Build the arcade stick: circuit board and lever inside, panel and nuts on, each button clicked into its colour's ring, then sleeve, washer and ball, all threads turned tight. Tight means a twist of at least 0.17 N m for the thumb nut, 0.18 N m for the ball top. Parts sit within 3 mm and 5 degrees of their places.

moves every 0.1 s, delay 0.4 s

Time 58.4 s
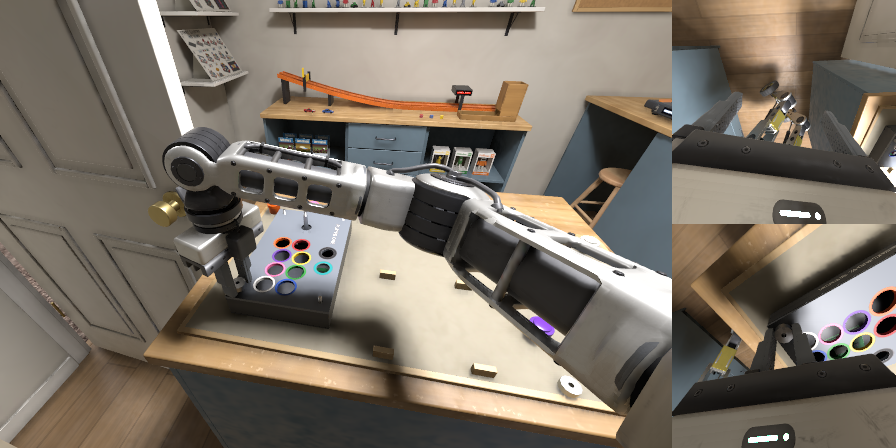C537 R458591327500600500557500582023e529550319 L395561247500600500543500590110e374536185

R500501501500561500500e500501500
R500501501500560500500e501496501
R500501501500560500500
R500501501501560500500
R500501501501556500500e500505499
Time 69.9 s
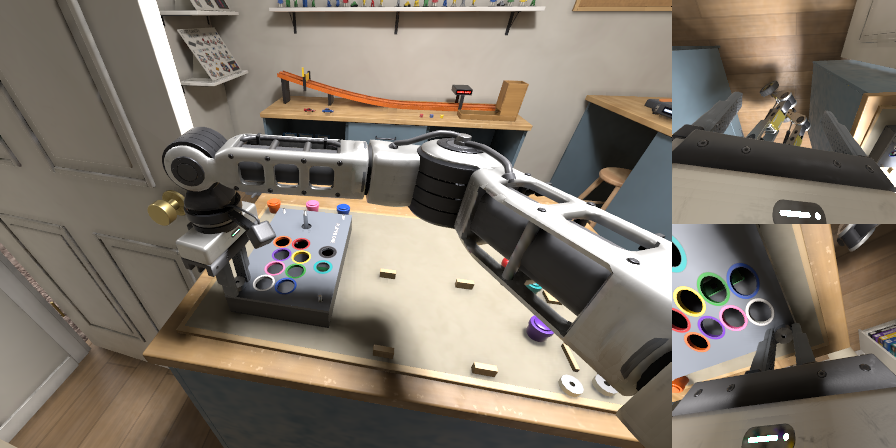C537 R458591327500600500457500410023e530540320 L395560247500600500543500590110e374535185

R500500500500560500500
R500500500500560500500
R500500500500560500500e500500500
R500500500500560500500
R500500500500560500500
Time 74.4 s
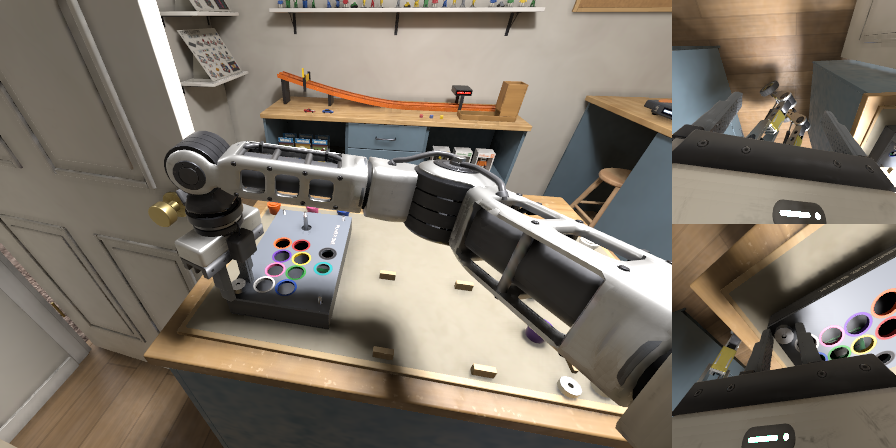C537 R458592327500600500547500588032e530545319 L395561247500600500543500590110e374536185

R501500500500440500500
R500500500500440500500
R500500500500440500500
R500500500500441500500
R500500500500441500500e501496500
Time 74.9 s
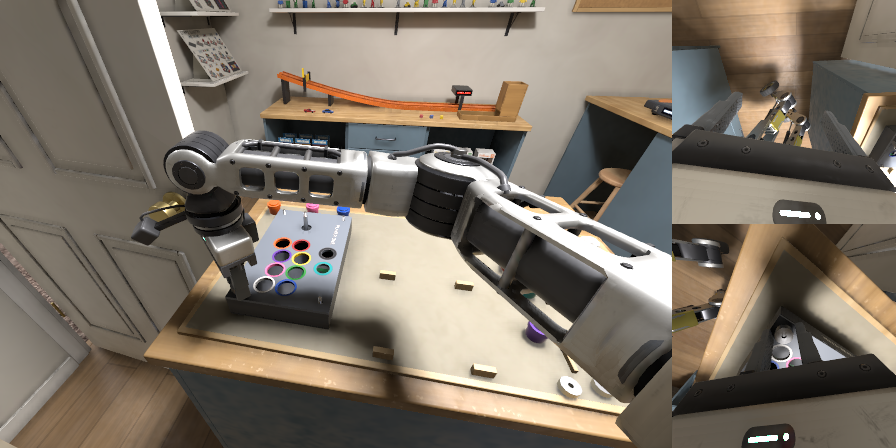C537 R458592327500600500432500574032e530543320 L395561247500600500543500590110e374535185

R500500500500440500500 Le500500500
R500500500500440500500e501494501
R500500501500440500500 Le499502502
R500499501500440500500
R500500500500453500484
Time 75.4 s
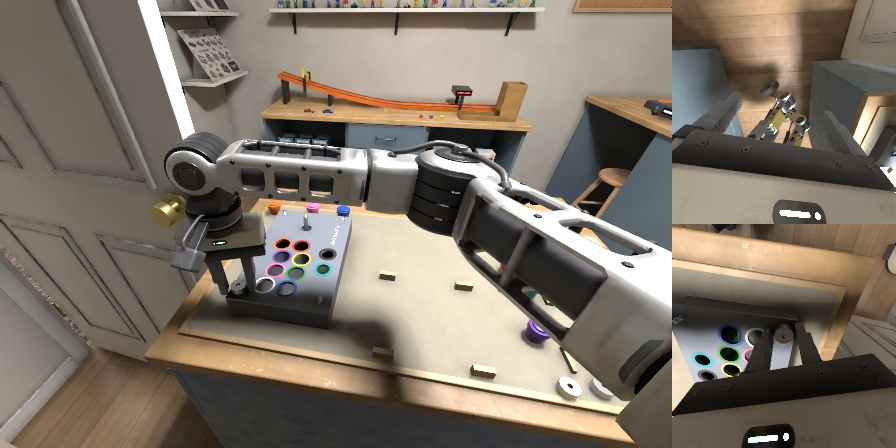C537 R458592327500600500404500471032e530543320 L395561247500600500543500590110e375536185

R500501499500477500500
R500500500
hold
R500500500500514500500
R500500500500538500490
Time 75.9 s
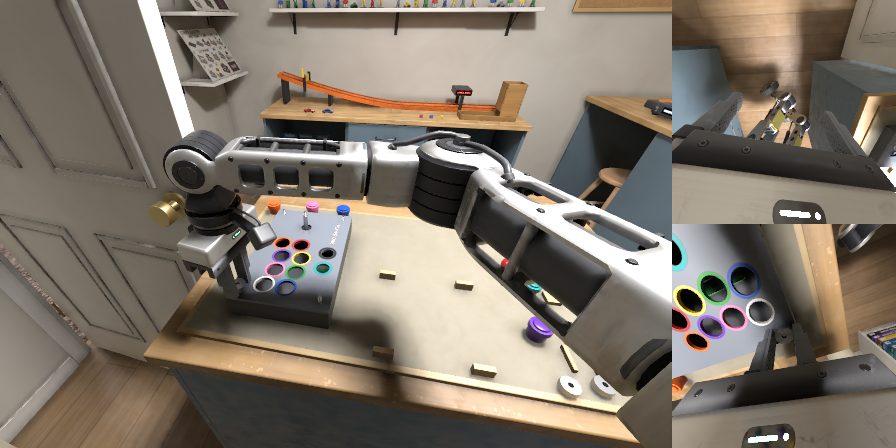C537 R458592327500600500470500405024e530540320 L395561247500600500543500590110e374536185

R500500500500554500500
R500500500500559500500
R500500500500560500500
R500500500500560500500e500500500
R500500500501560500500
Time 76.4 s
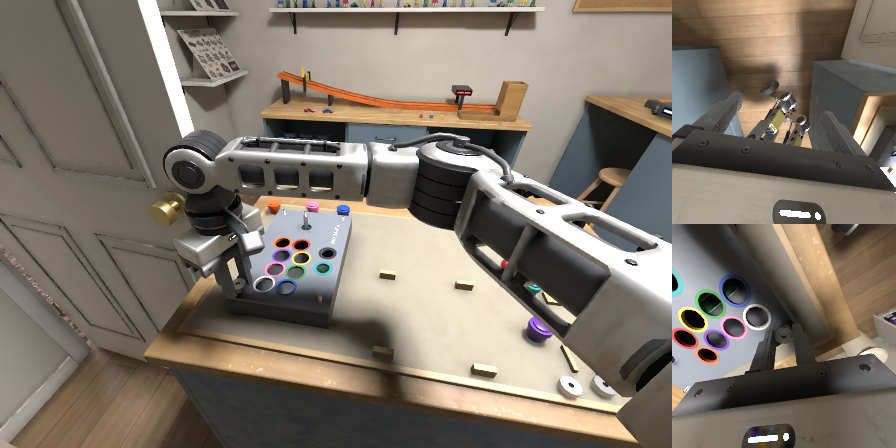C537 R458592327500600500439500421024e530540320 L395561247500600500543500590110e374536185

R500500500501560500500
R500500500500560500500
R500500500500560500500e500501500
R500500500500560500500
R500500500500560501500
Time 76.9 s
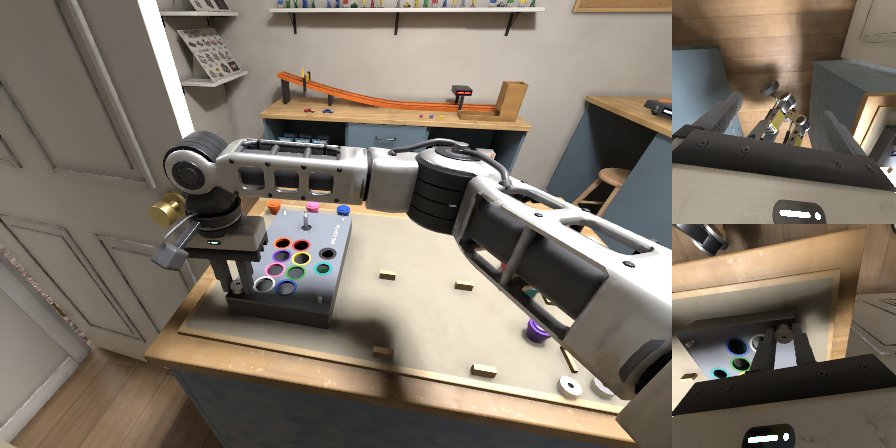C537 R458592327500600500402500520024e530542320 L395561247500600500543500590110e374536185

R500500500500560500500
R500500500500560500500
R500500500501560500500e500503499
R500500500501560500500
R500500500500560500500e500500500
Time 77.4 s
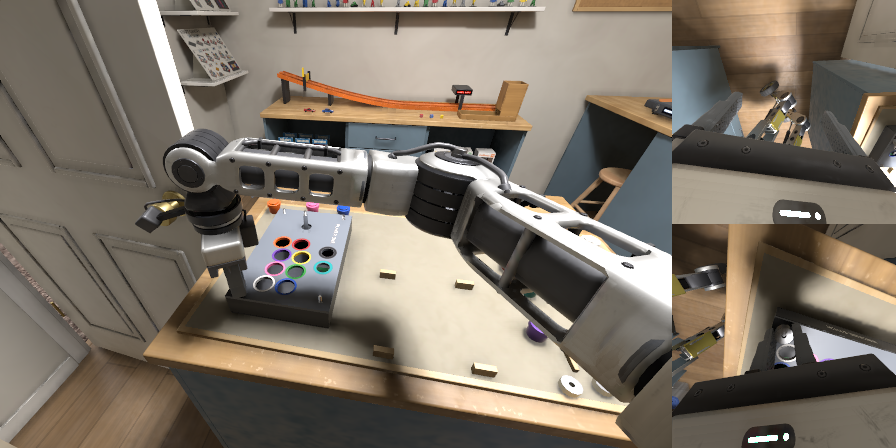C537 R458591327500600500476500597024e530543320 L395560247500600500543500590110e374535185

R500500500500560500500
R500500500500560500500
R500500500500560500500
R500500500500560500500
R500500500500560500500
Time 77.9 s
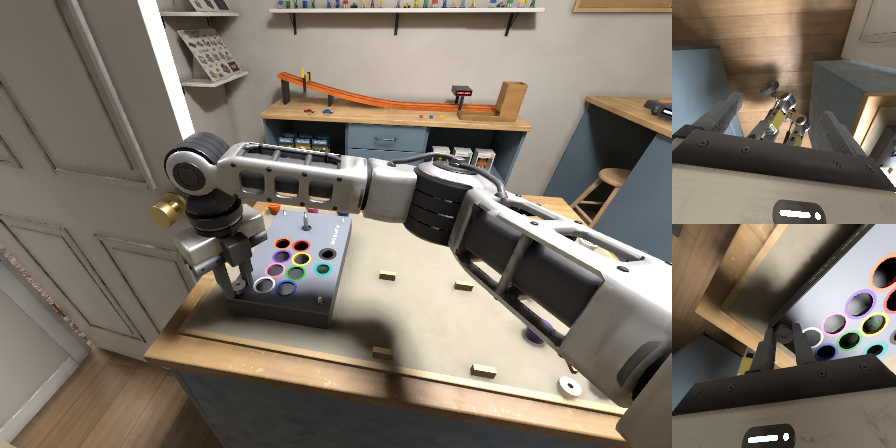C537 R458592327500600500569500572024e529546319 L395561247500600500543500590110e374536185

R500500500500560500500e499504499
R500500500500560500500
R500500500500560500500
R500500500500560500500e499505499
R500500500500547500500
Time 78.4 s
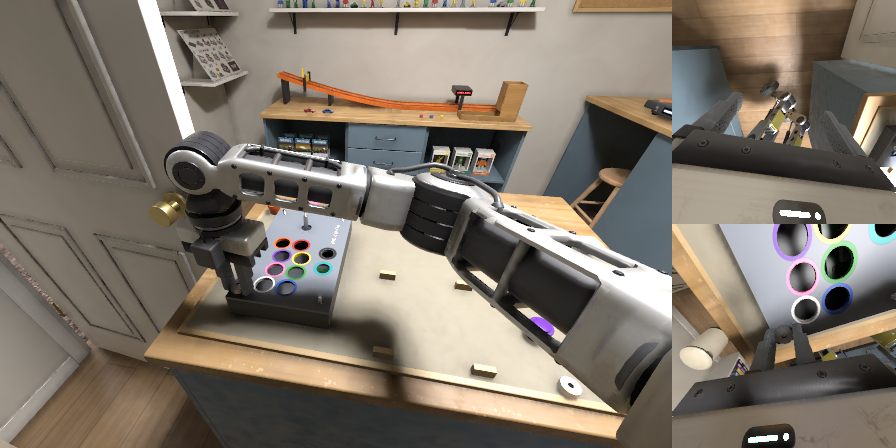C537 R458592327500600500591500458024e529549319 L395561247500600500543500590110e374536185

R500500500500523500500
hold
hold
R500500500500500500510
R500500500500500500508
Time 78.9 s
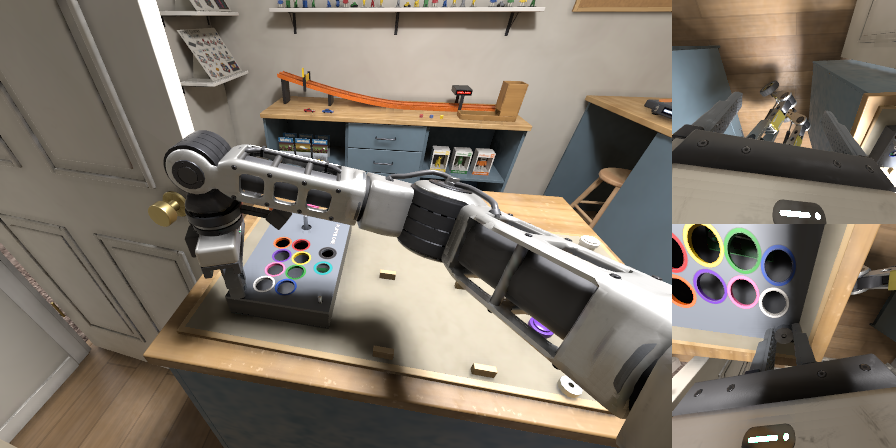C537 R458592327500600500520500402024e528551318 L395561247500600500543500590110e374536185

R500500500500496500500
R500500500500475500500
R500500500500453500500
R500500500500442500500
R500500500500440500500e502491502
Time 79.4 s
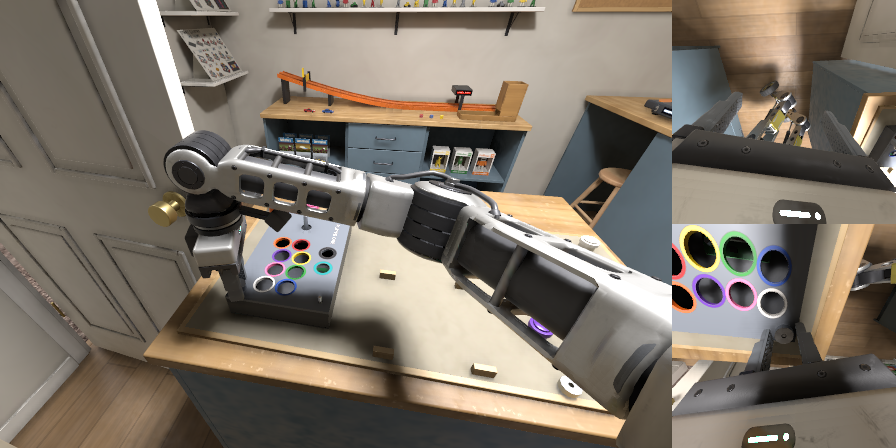C537 R458592327500600500516500401032e528551318 L395561247500600500543500590110e374536185

R500500500500440500500
R500500500500440500500
R500500500500440500500
R500500500500440500500
R500500500500440500500e501492502
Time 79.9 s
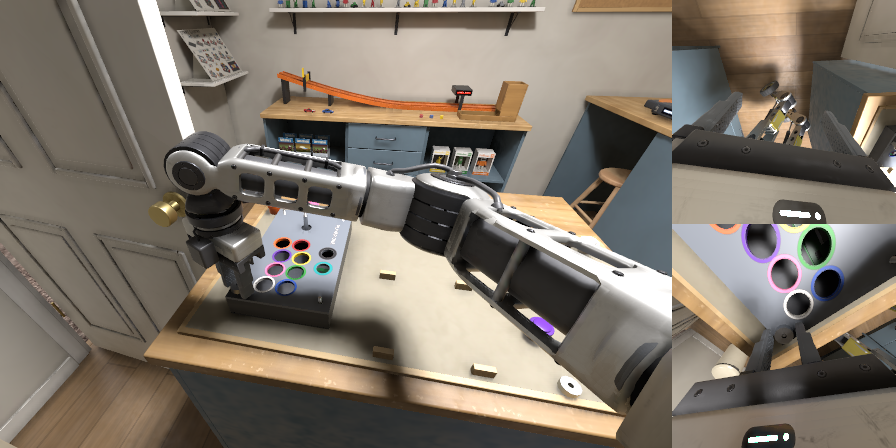C537 R458592327500600500588500452032e529549319 L395561247500600500543500590110e374536185

R500500500500440500500
R500499500500440500500
R500500500500440500500
R500500500500440499500
R500500500500440499500
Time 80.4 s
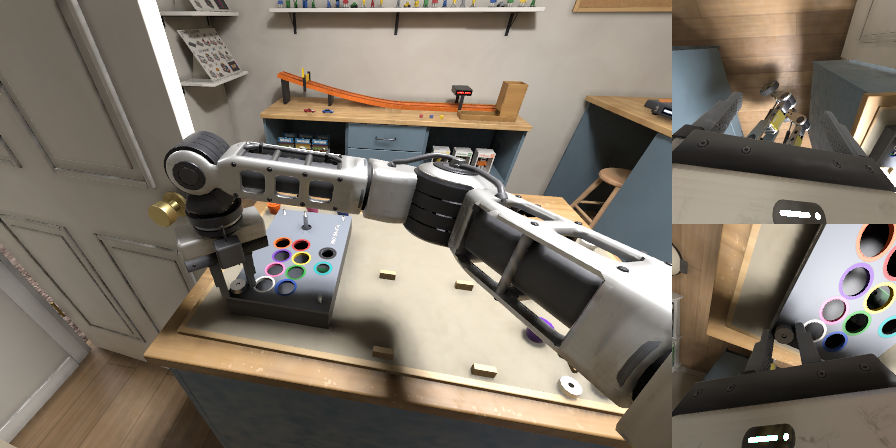C537 R458592327500600500581500559032e529546319 L395560247500600500543500590110e374535185

R500500500500440500500e501493501
R500500500500440500500
R500500501500440500500
R500500500500440500500
R500500500500440500500
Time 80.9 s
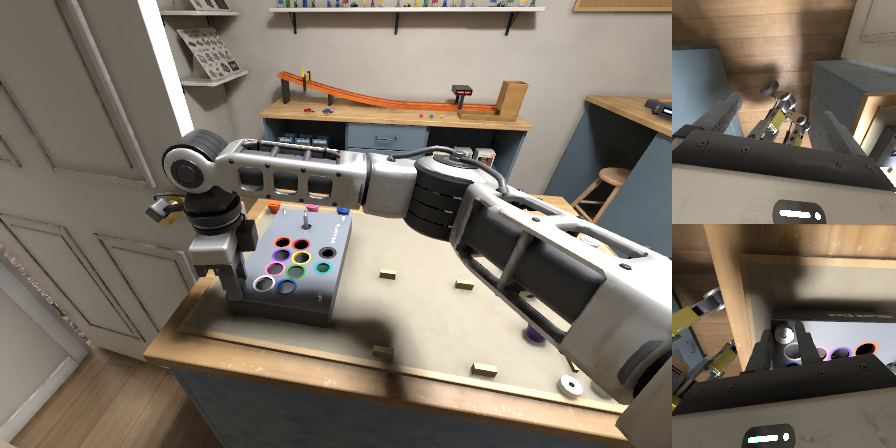C537 R458591327500600500482500598032e529544320 L395560247500600500543500590110e374536185

R500500500500444500484 L500500500
R500500500500465500500e501497500
hold
R500500500500498500500
R500500500500504500493
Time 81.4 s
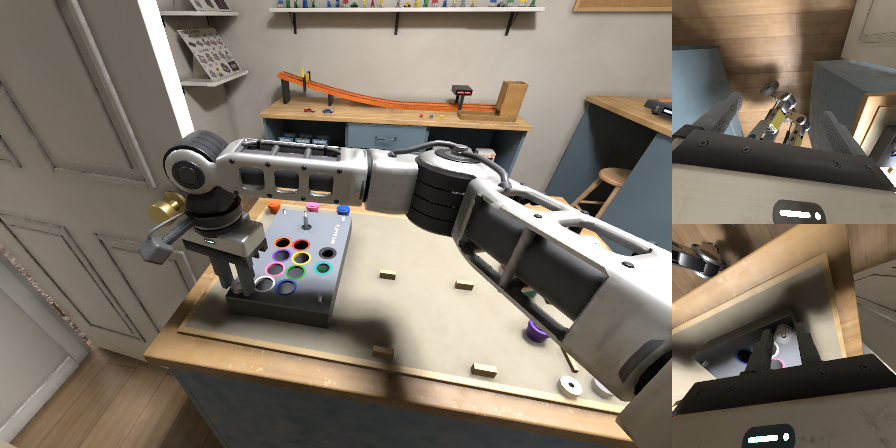C537 R458592327500600500404500527027e530542320 L395561247500600500543500590110e374536185

R500500500500524500500
R500500500500546500500
R500500500500556500500e500502500
R500500500500558500500
R500500500500558500500
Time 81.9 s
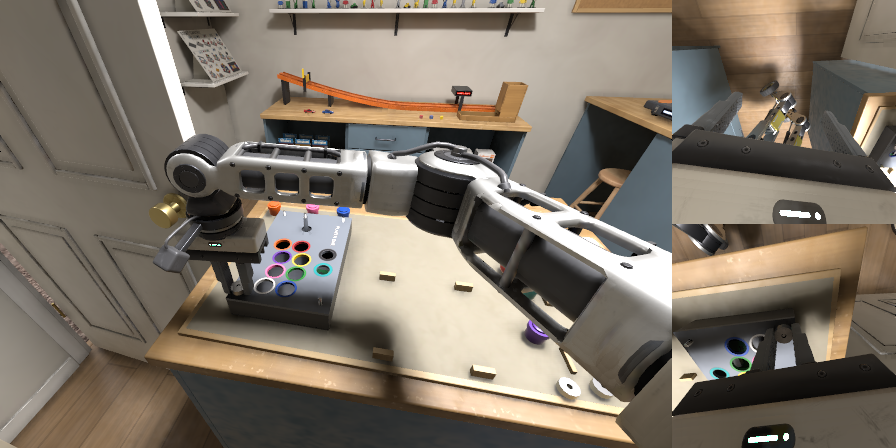C537 R458593327500600500400500509022e530543320 L395562247500600500543500590110e375536184

R500500500500558500500e499500500
R500500500500558500500
R500500500500558500500
R500500500501558500500
R500500500501558500500
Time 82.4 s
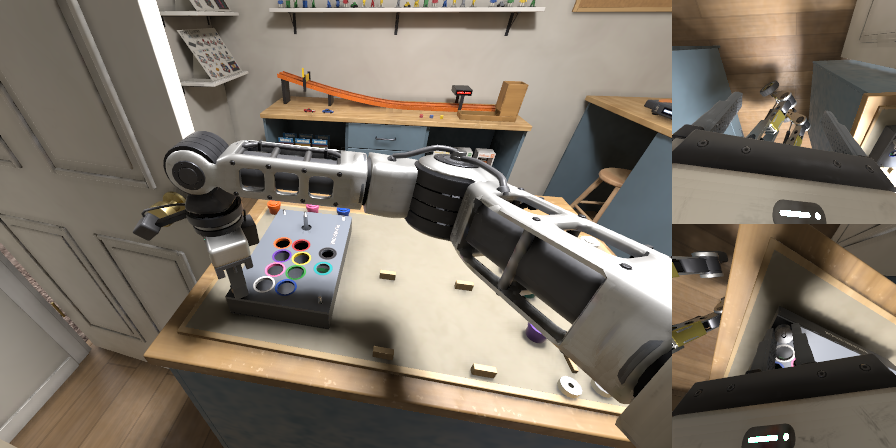C537 R458592327500600500462500592022e530544320 L395561247500600500543500590110e374536185

R500500500500558500500e500501500
R500500500500554500500
R500500500501534500500
R500500501501513500500
hold
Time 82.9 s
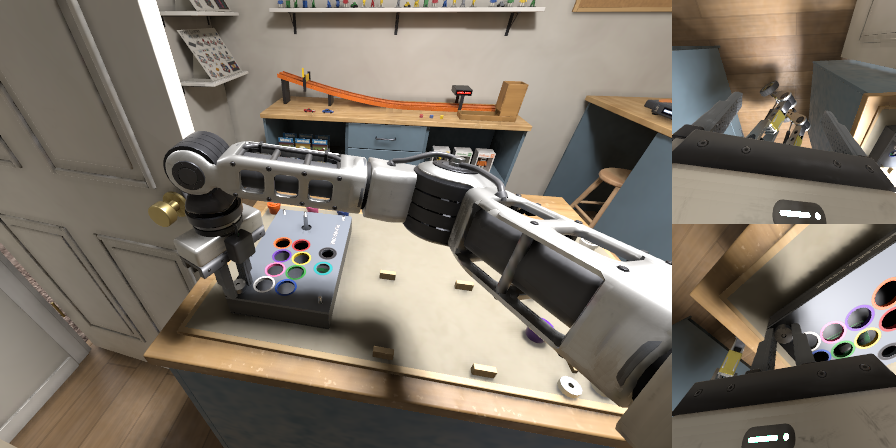C537 R458592327500600500564500577022e529546319 L395561247500600500543500590110e374536185

hold
R500500500500523500500
R500500500500541500504
R500500500500531500500
hold
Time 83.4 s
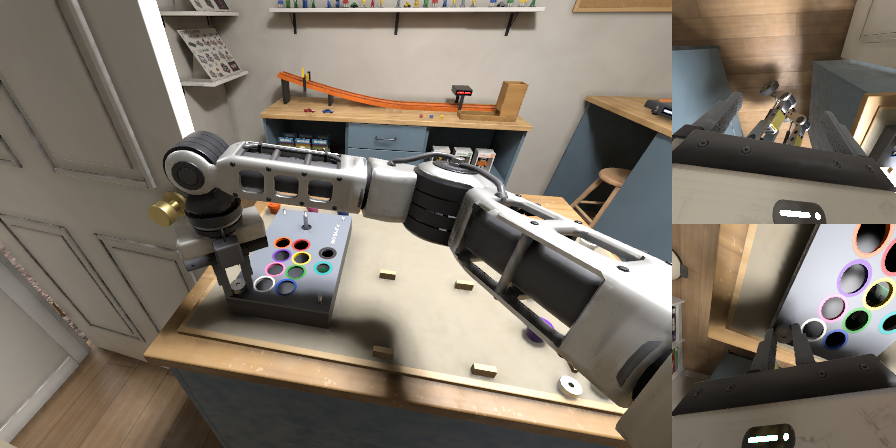C537 R458592327500600500589500546022e529546319 L395561247500600500543500590110e374536185

R500500500500503500490
hold
hold
hold
hold
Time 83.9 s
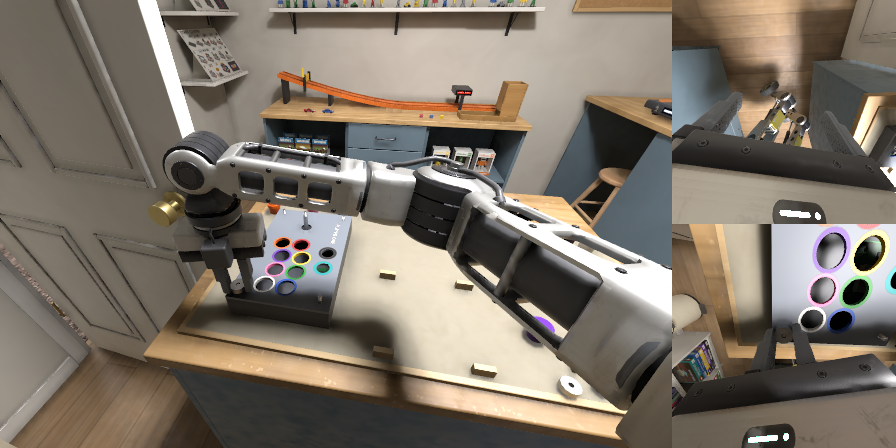C537 R458592327500600500600500509023e529547319 L395561247500600500543500590110e374536185

R500500500500522500500
R500500500500541500500
R500500500500531500500
R500500500500512500500
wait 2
R500500500500521500500e501499500
R500500500500539500500
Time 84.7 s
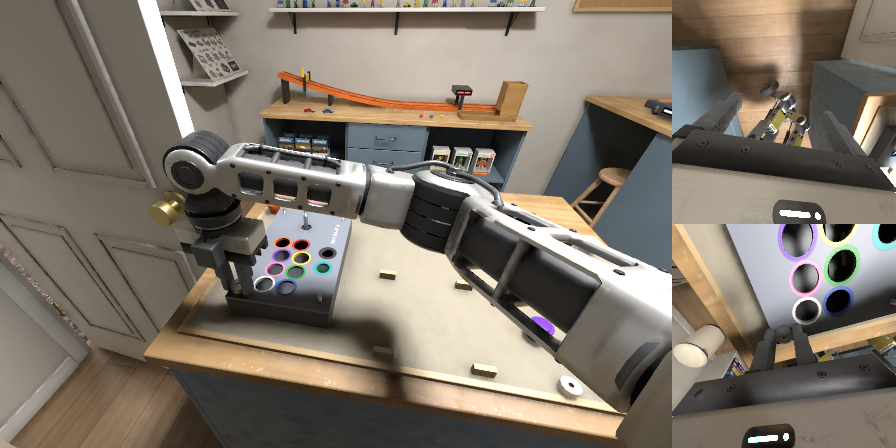C537 R458592327500600500596500471023e529548319 L395561247500600500543500590110e374536185

R500500500500530500500
hold
hold
hold
R500500500500502500510
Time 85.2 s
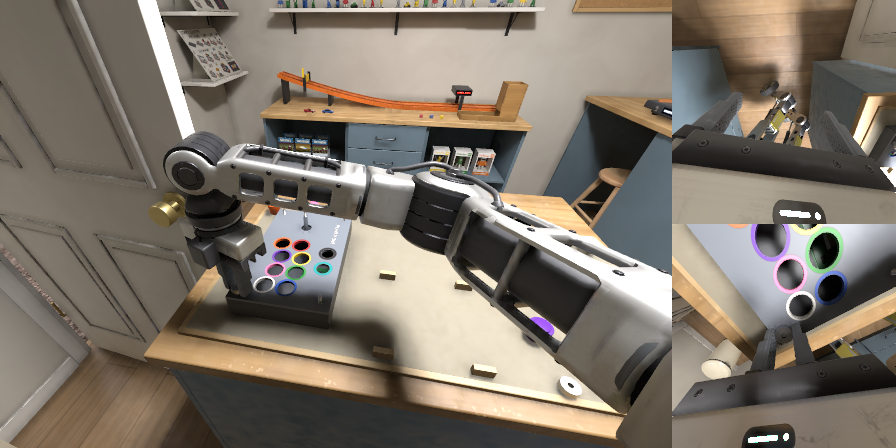C537 R458592327500600500583500444023e529549319 L395561247500600500543500590110e374536185

hold
hold
hold
hold
hold
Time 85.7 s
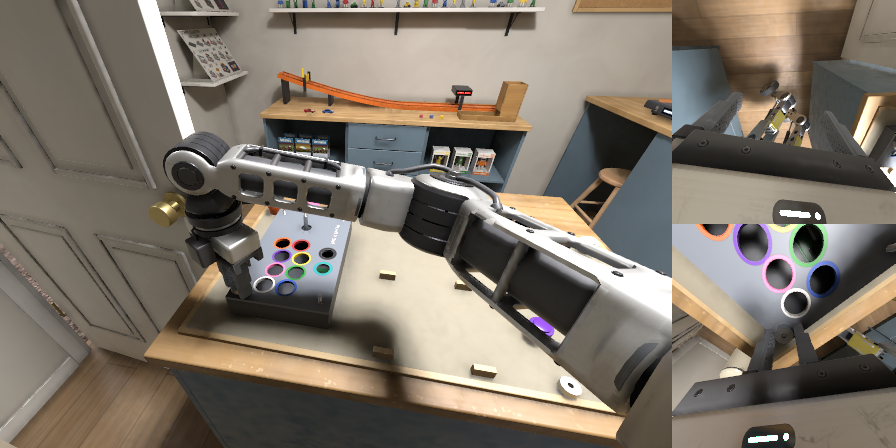C537 R458592327500600500577500436033e529549319 L395561247500600500543500590110e374536185

R501490500
R506480500500499500505
R522478499501497500500e523483508
R538483497500495500500e541479511
R549490496500493500500e551483509
R553497495499492500500e555494504
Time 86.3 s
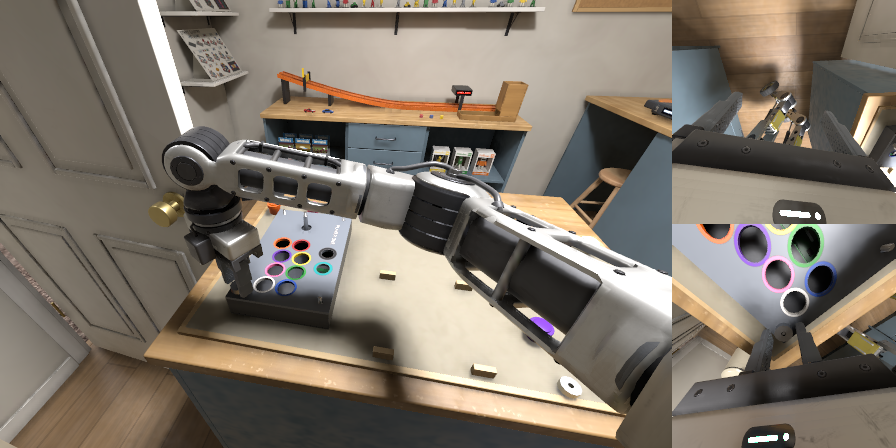C537 R458591327500600500576499435033e529549319 L395561247500600500543500590110e374536185

R554500495499493500500e555500499
R554501495499493499500e553502495 Le500501501
R554501495500492499500e553502491
R554500495500492500500e554501486
R554500495499493500500
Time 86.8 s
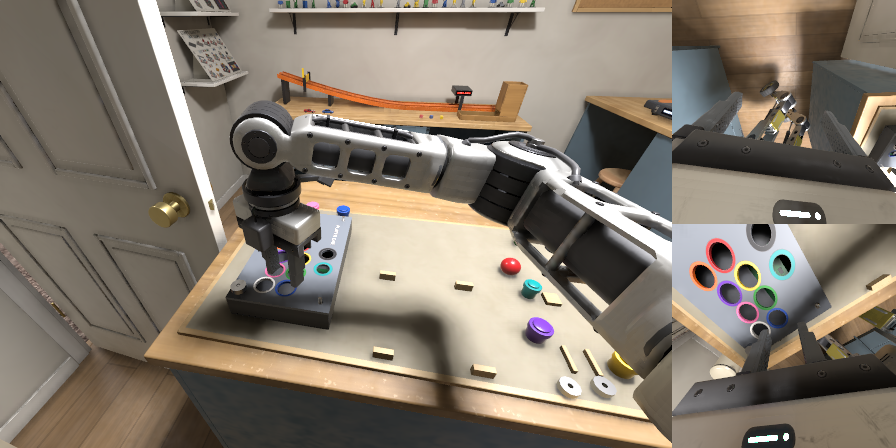C537 R481583325499600500583501444038e550542322 L395561247500600500543500590110e375536185

R554501495499493499500
R553501496500493499500
R553500495500493499500
R554500495500493499500
R554500495499492499500
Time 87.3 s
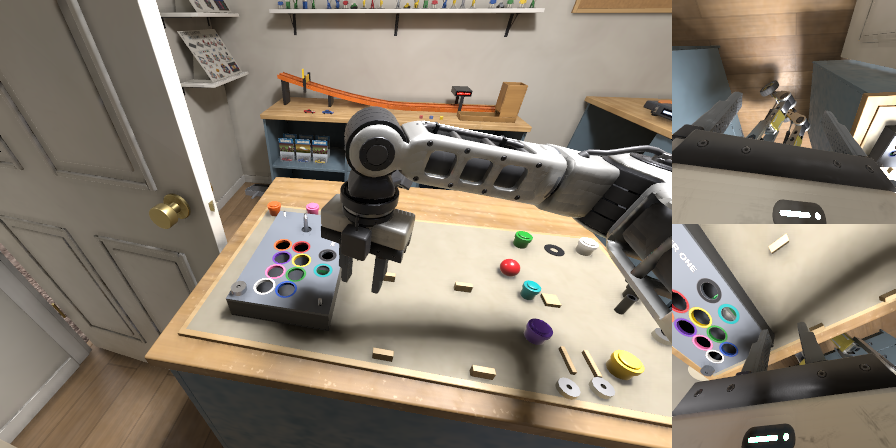C537 R510584323499600500590501456038e579543316 L395562247500600500543500590110e374536184

R553500496499492500500
R552500496500493500500
R553500495500493500500
R553500495500493499500e525490450
R553500495500493499500e519491451
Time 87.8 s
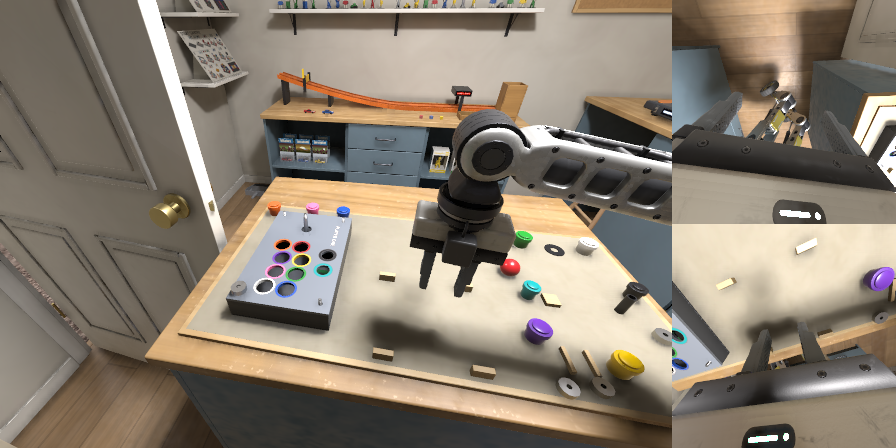C537 R537584320500600500595500468038e605540298 L395562247500600500543500590110e375536184

R553500496500493499500e515490452
R554500496500492500500e510489454
R554500496500492500500
R553500495500493500500
R553500495500493499500
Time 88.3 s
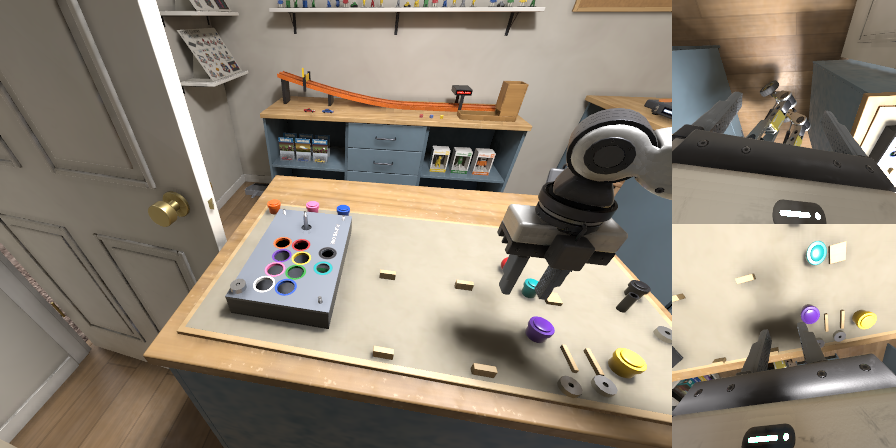C537 R568583317500600500598500482038e620533270 L395561247500600500543500590110e374536185

R553500496500492499500
R553500496500492499500e499499481
R553500495500493499500e499501484
R551503495500493500500
R543514496500494500500
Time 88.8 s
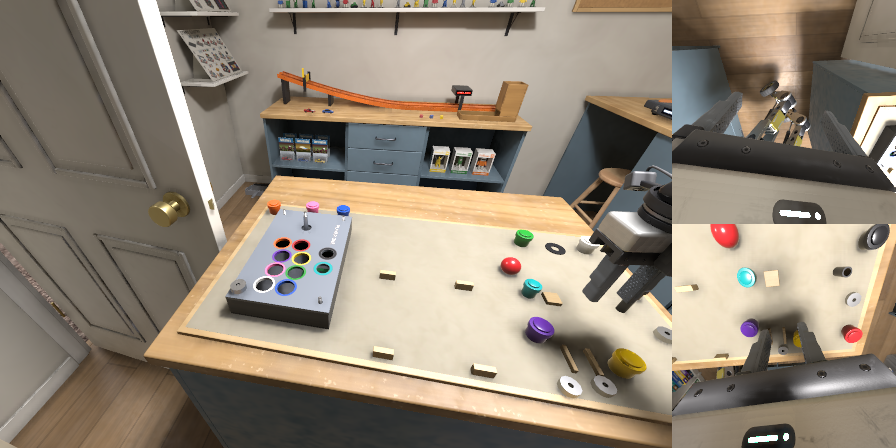C537 R598583315500600500600500496038e623528248 L395561247500600500543500590110e374536185

R533525498500495499500
R519525499
R506519500
R500510500
hold
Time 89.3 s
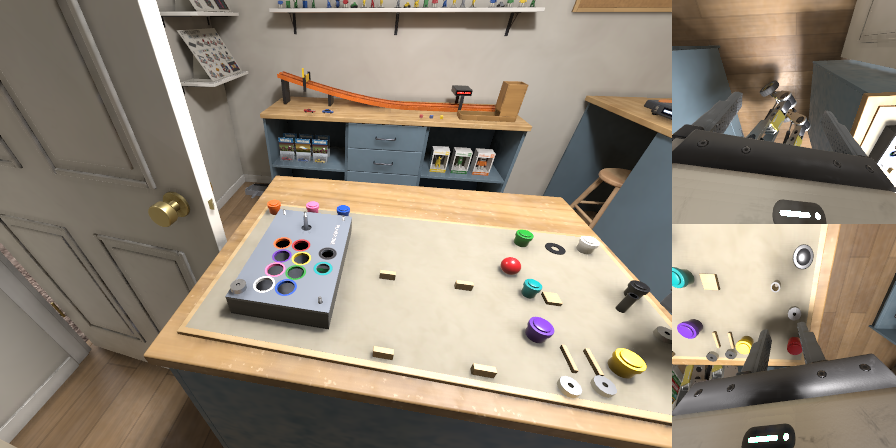C537 R622586312499600500600501507038e623527240 L395561247500600500543500590110e374536185

hold
R500500500
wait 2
R500507500
R500514500
R500518500
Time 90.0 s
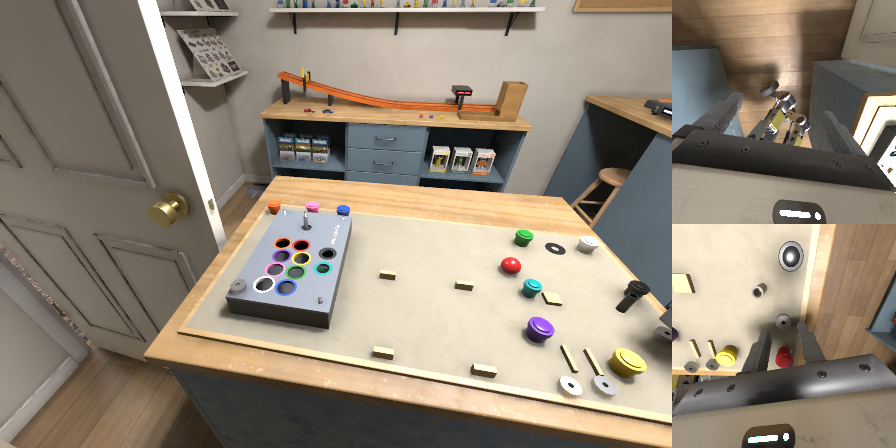C537 R627594312500600500600500509038e623528241 L395561247500600500543500590110e374536185

R500518501
R499514501
R499509500
R500504500
hold
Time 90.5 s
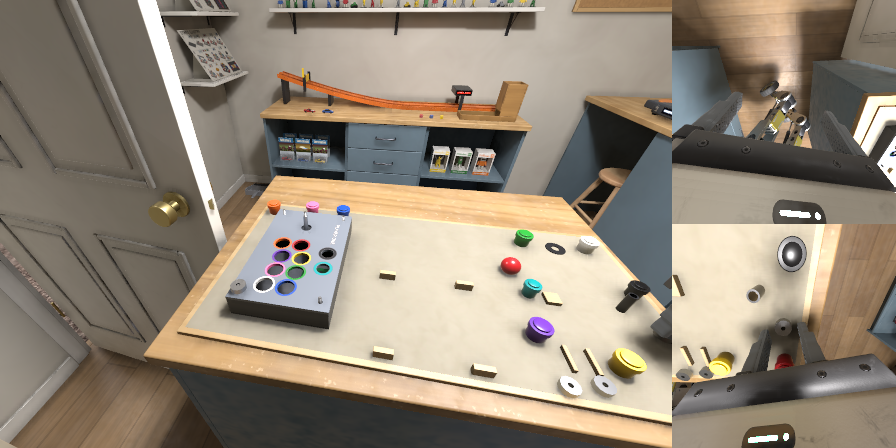C537 R627600312500600500600500509038e623528241 L395561247500600500543500590110e374536185

hold
R500500500500499500478
hold
R500500500500500500500
hold
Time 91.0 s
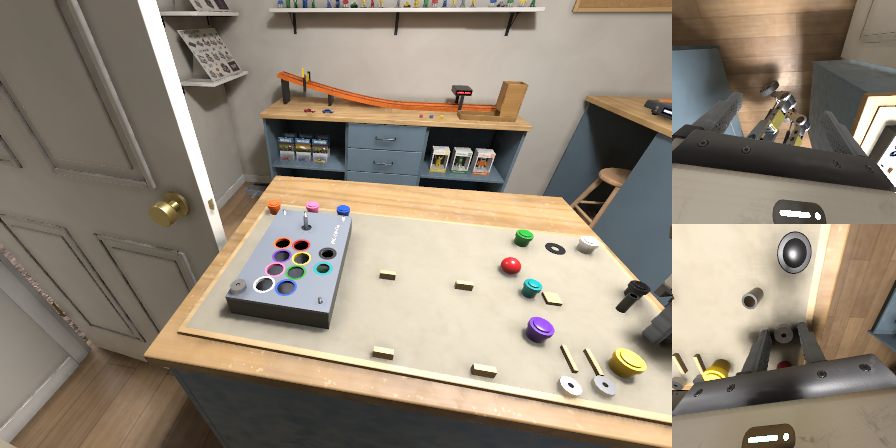C537 R627603312500600500600500509038e623528243 L395561247500600500543500590110e374536185

R500500500500500500491
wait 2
R500490500e500503497
R499478500500499500500
R494464502500496500500
R487456506500490500500
R478458512499481500500
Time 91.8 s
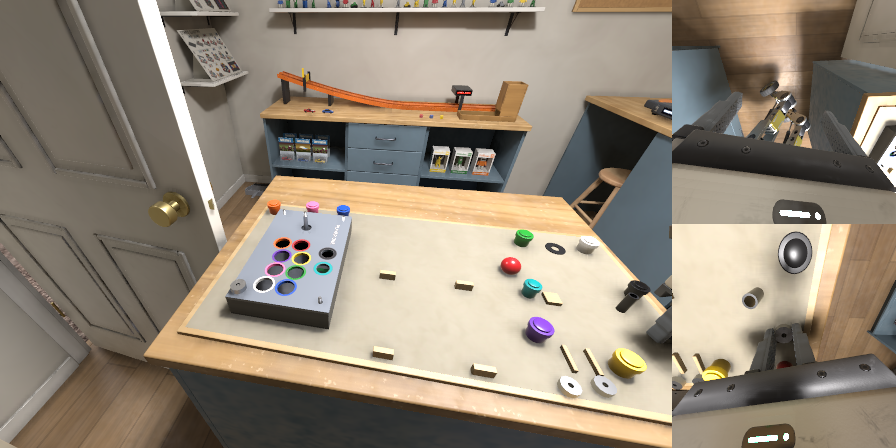C537 R627603312500600500599500510023e623528243 L395561247500600500543500590110e374536185

R468466517499473500500
R459479521500466500500
R455489523500462500500
R453496524500461500500
R453499525500461501500
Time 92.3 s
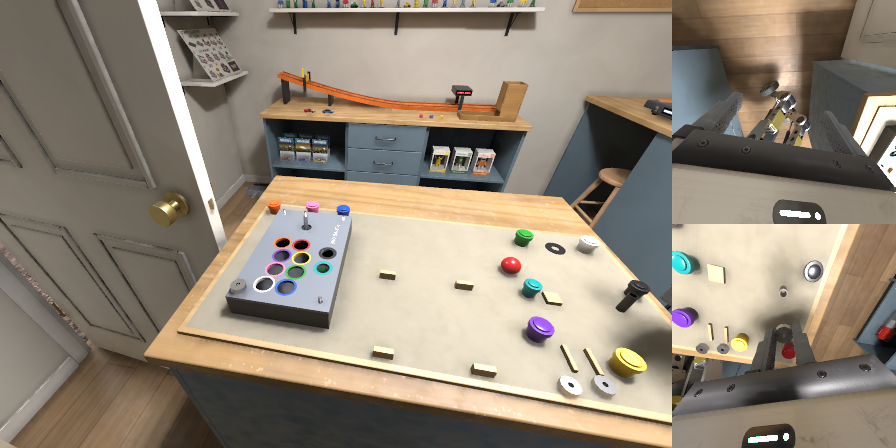C537 R620583316500600500595500531023e623527243 L395561247500600500543500590110e374536185

R452500525500461501500
R452500524500461500500
R453501524500460500500
R453501524500460500500
R453500524500461500500
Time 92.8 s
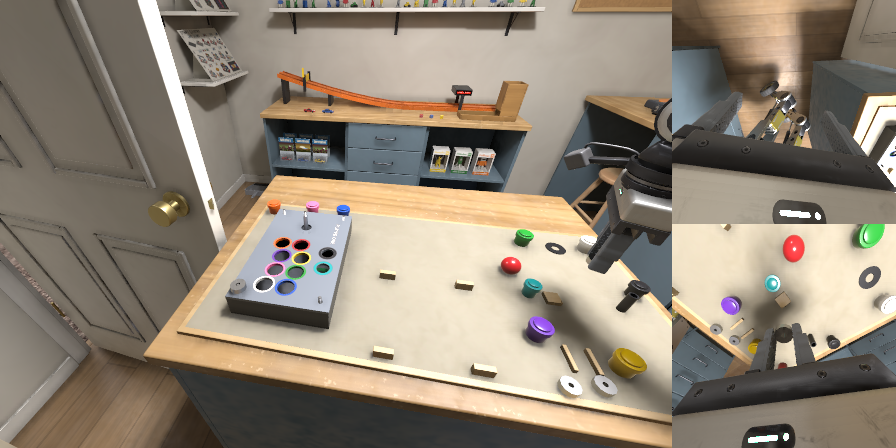C537 R595578329500600500551500586023e622530260 L395561247500600500543500590110e374536185

R453499525500461500500e476508543
R453500524500461500500e473504541
R453500524501460500500
R453500524501460501500
R453500524500461501500
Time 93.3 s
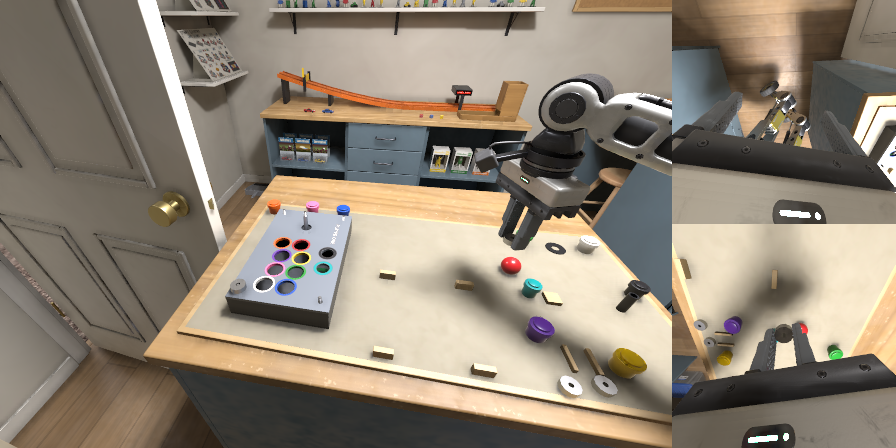C537 R569579342500600500479500598023e614537284 L395561247500600500543500590110e374536185

R453500524500461500500
R453500524501460500500
R453500524501460500500
R453500524500460500500
R453500524500460500500
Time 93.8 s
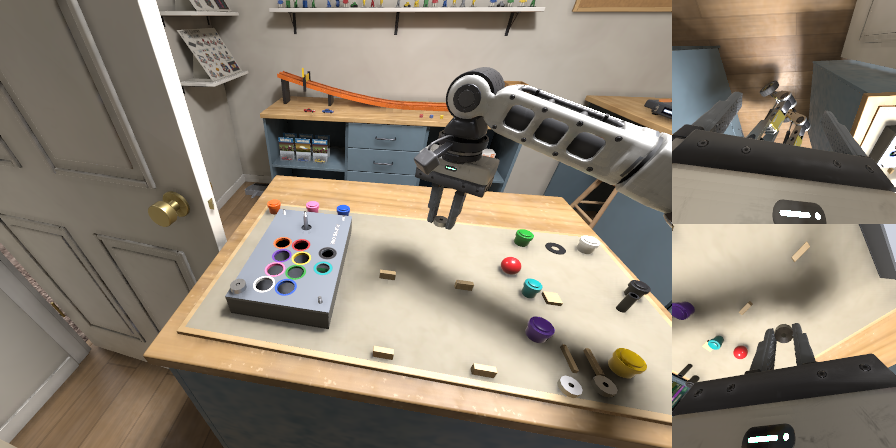C537 R543579355500600499418500557023e597540305 L395561247500600500543500590110e374536185

R453499524501461501500e450490516
R455500523501462501500
R460501522501466500500
R474506515501477500500
R487509507501488500500
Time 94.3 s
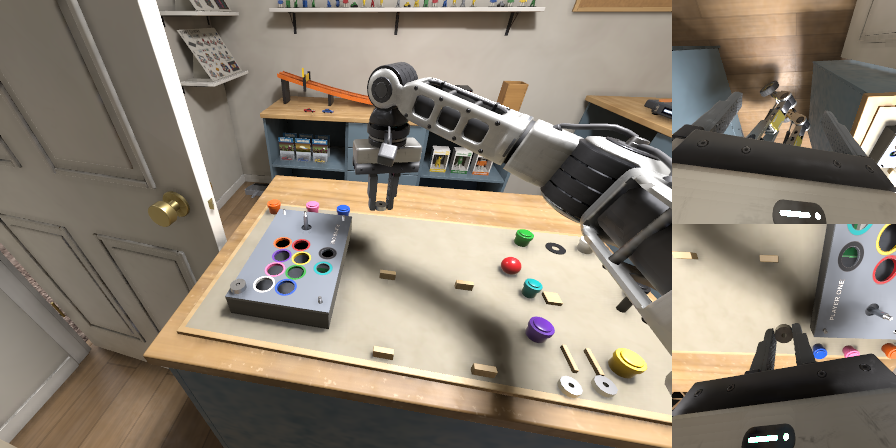C537 R520578367500600499400500493023e571539319 L395561247500600500543500590110e374536185

R497508503
hold
hold
R500500500
hold
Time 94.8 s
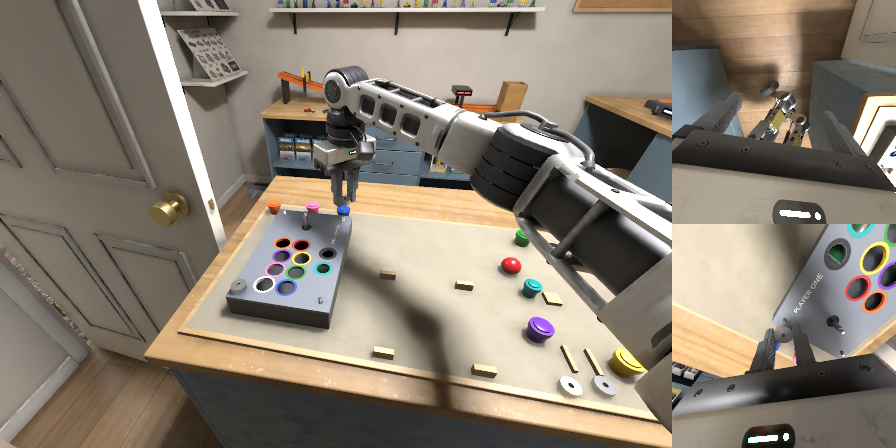C537 R503581376500600500416500445023e550537323 L395561247500600500543500590110e374536185

hold
R499507500
R499514500
R500517500
R500516500
R500513500
R500509500
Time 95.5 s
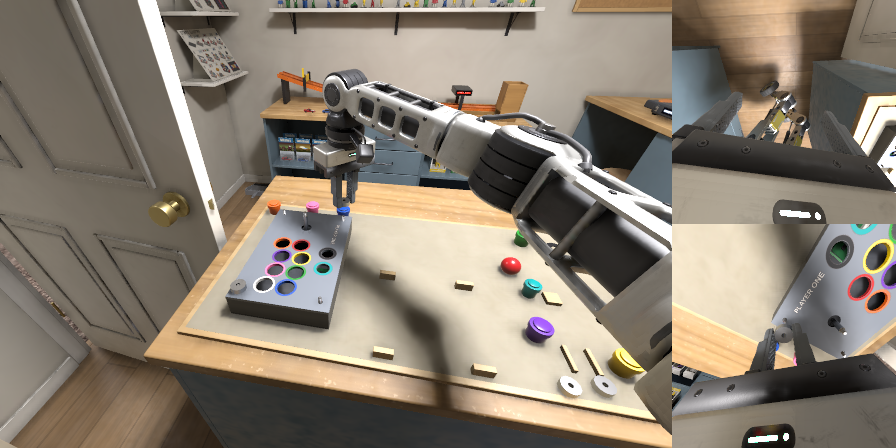C537 R502583376500600500417500445023e550538323 L395561247500600500543500590110e374536185

R500505500
R500502500
hold
hold
R500501500500524500500
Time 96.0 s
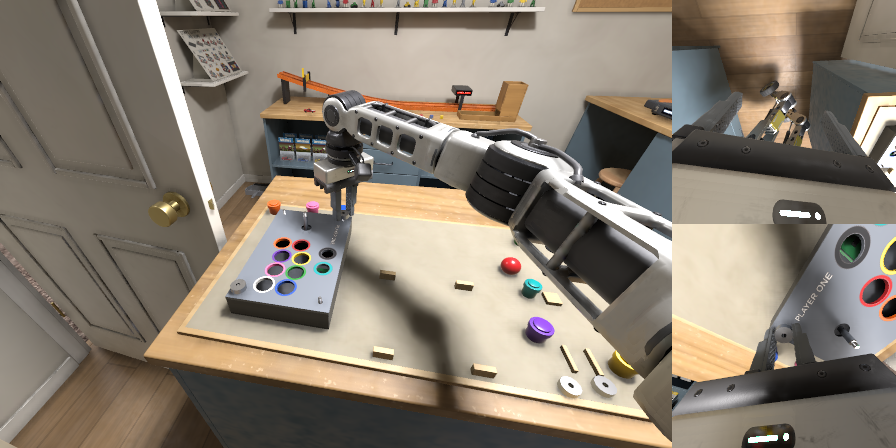C537 R502590376500600500417500445023e550541322 L395561247500600500543500590110e374536185

R500501500500549501500
R500501500500559501500e500500501
R500501500500560500500
R500501500500560500500
R500501500500560501500
R500501500500560500500
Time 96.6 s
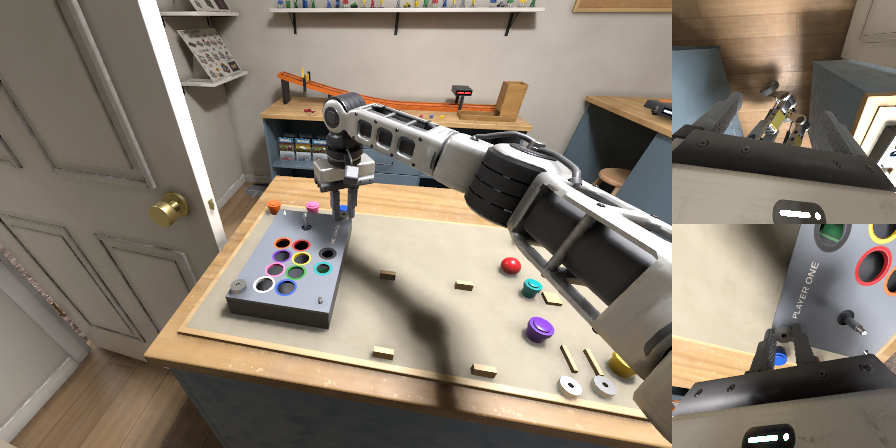C537 R502591376500600500403500477023e550542322 L395561247500600500543500590110e374536185

R500501500500560500500
R500501500500561500500e501500499
R500501500500561500500
R500501500501560500500
R500501500501560500500
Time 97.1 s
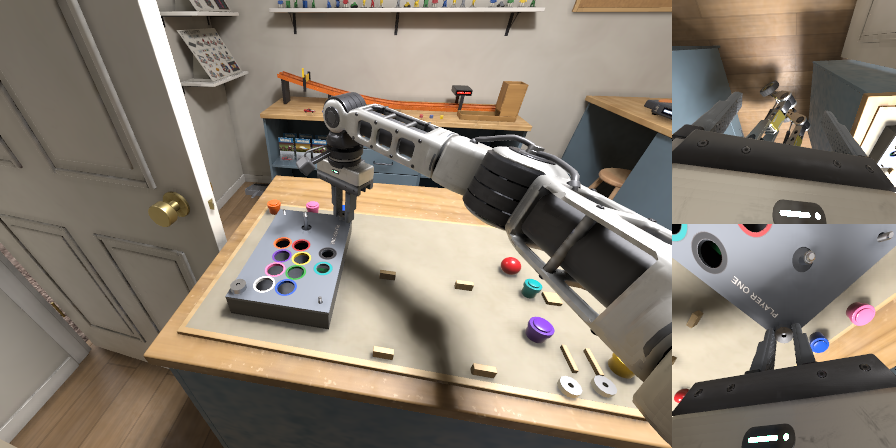C537 R502591376500600500437500578023e549543322 L395561247500600500543500590110e374536185

R500501500500560501500
R500501500500560500500
R500501500500560500500e500501500
R500501500500560500500
R500501500500560500500
